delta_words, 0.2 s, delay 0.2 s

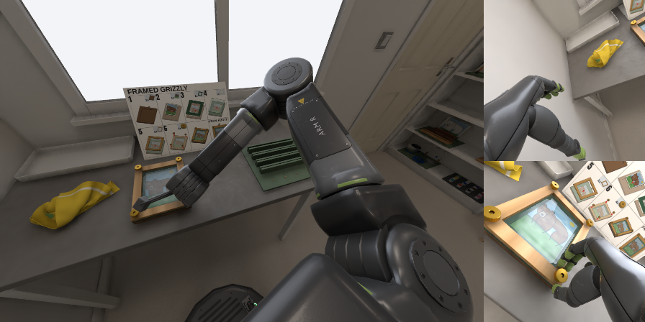R -166 492 298, 1 100 0, -51 0 86, 31, tips 15 24 124, 24 69 125, 6 69 125, -10 40 66, -22 39 60. L -480 193 -114, 0 100 0, 59 0 -81, 96, tips 15 12 123, 21 -106 124, 4 -106 125, -13 -107 122, -28 -104 102. Base. Head -36 41. Camera 541, 4 71 71, 100 -6 0

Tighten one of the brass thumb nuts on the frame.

R away 1 ccw 8 close 12t500506500i500494500m500493500r500500500l500500500 L left 1 tipaway 0 B500500500
